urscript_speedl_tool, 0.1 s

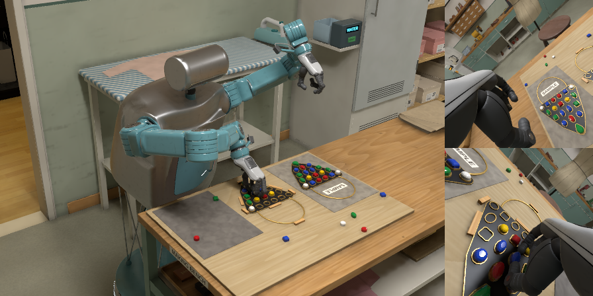R 116 1004 1581, 0 100 0, 61 0 -79, 10, tips 17 29 107, 18 63 109, 7 45 63. L 316 726 1816, 0 100 -1, -65 0 76, 21, tips 16 -22 107, 17 -72 108, 6 -44 74. Base. Camera 1842, 0 46 89, 100 -1 0

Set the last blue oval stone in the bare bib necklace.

speedl(in_tool([0.000, 0.004, -0.050, 0.00, 0.00, 0.00]), a=5) # right
rq_move(217) # right
set_thumb([-0.005, -0.015, 0.000]) # right
set_index([-0.006, 0.009, 0.000]) # right
set_middle([0.000, 0.000, 0.000]) # right
speedl(in_tool([0.000, 0.000, 0.000, 0.00, 0.00, 0.00]), a=5) # left
rq_move(198) # left
set_thumb([0.000, 0.000, 0.000]) # left
set_index([0.000, 0.000, 0.000]) # left
set_middle([0.000, 0.000, 0.000]) # left
set_base([0.000, 0.000, 0.00])
